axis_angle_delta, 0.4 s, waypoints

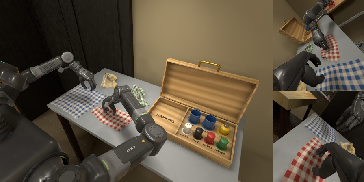R 481 71 29, 0 0 -100, 7 100 0, 42, tips 15 19 124, 24 75 125, 6 76 126, -10 40 66, -22 39 60. L 507 262 122, 0 0 -100, -26 97 0, 34, tips 15 -23 124, 23 -71 125, 6 -72 125, -10 -40 66, -21 -39 59. Base. Camera 0 -440 724, 66 43 -62, 54 -84 -1

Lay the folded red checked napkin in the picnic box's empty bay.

right position: -0.1 0.1 -1.5; rotation: 0.83 -0.51 0.23 0.1; gripper: 4.2; thumb: 0.0 0.0 0.0; index: 0.0 0.0 0.0; middle: 0.0 0.0 0.0; ring: 0.0 0.0 -0.1; little: 0.0 0.0 0.0
left position: 0.0 0.0 0.0; gripper: 3.4; thumb: 0.0 0.0 0.0; index: 0.0 0.1 0.0; ring: 0.0 0.0 0.0; little: 0.0 0.0 -0.1
base: 0.0 0.0 0.0
